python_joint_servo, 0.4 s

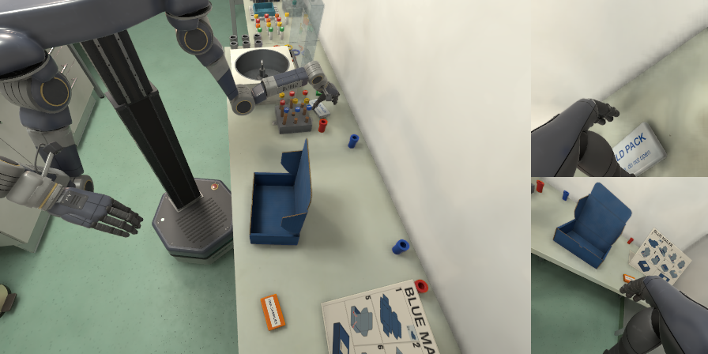R joints 56 26 -27 125 61 -115 -31, 368 -234 254, 6 6 -100, 70 71 9, 96, tips 15 -12 123, 21 106 124, 4 106 125, -12 107 122, -28 104 102. L joints 67 27 0 70 -15 -64 5, 244 703 40, -21 3 -98, -28 -96 3, 96, tips 15 10 123, 21 -105 125, 4 -105 125, -13 -106 121, -28 -104 102. Torso joints 646. Base. Camera 820 -116 838, -44 36 -82, 63 78 0
right.servo_j([0.976, 0.462, -0.473, 2.178, 1.059, -2.013, -0.538])
right.gripper.move(0.096)
right.move_thumb(0.015, -0.012, 0.123)
right.move_index(0.021, 0.106, 0.124)
right.move_middle(0.004, 0.106, 0.125)
right.move_ring(-0.012, 0.107, 0.122)
right.move_little(-0.028, 0.104, 0.102)
left.servo_j([1.172, 0.477, 0.003, 1.228, -0.262, -1.115, 0.087])
left.gripper.move(0.096)
left.move_thumb(0.015, 0.010, 0.123)
left.move_index(0.021, -0.105, 0.125)
left.move_middle(0.004, -0.105, 0.125)
left.move_ring(-0.013, -0.106, 0.121)
left.move_little(-0.028, -0.104, 0.102)
torso.move(0.646)
base.move(0.000, 0.000, 0.000)

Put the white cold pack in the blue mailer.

right.move_middle(0.004, 0.107, 0.125)
left.servo_j([1.172, 0.453, 0.006, 1.184, -0.271, -1.050, 0.104])
left.gripper.move(0.076)
left.move_thumb(0.015, -0.004, 0.124)
left.move_index(0.021, -0.096, 0.125)
left.move_middle(0.004, -0.094, 0.125)
left.move_ring(-0.013, -0.097, 0.121)
left.move_little(-0.028, -0.101, 0.104)
